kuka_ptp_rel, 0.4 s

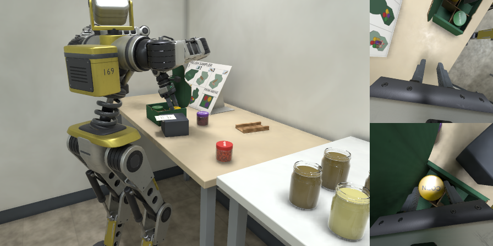R joints 92 -4 -114 82 87 -87 158, 415 6 873, 13 -36 -93, -95 -33 0, 59. L joints 106 46 -102 75 112 -89 -73, 516 263 1045, -4 -20 -98, -98 19 0, 29. Torso joints 422. Base. Camera -670 -822 1250, 77 54 -32, 57 -82 0

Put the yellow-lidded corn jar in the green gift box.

R: PTP_REL {A1 -0.58, A2 -0.34, A3 -0.23, A4 -0.65, A5 0.02, A6 -0.04, A7 -0.33}
R: GRIP(74.1)
L: PTP_REL {A1 -0.01, A2 -0.04, A3 0.00, A4 -0.06, A5 0.01, A6 -0.01, A7 -0.02}
